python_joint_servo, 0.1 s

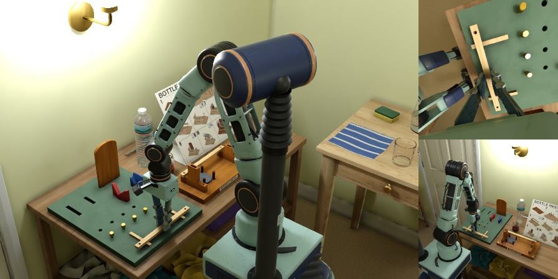R joints 7 19 17 136 -13 26 -69, 355 49 834, 0 0 -100, 100 0 0, 15. Torso joints 309. Base. Camera -569 975 1964, 53 -66 -53, -78 -62 0
arm.servo_j([0.125, 0.334, 0.298, 2.375, -0.220, 0.455, -1.213])
arm.gripper.move(0.015)
torso.move(0.309)
base.move(0.000, 0.000, 0.000)

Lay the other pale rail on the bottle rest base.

arm.servo_j([0.154, 0.287, 0.324, 2.371, -0.186, 0.503, -1.248])
arm.gripper.move(0.000)
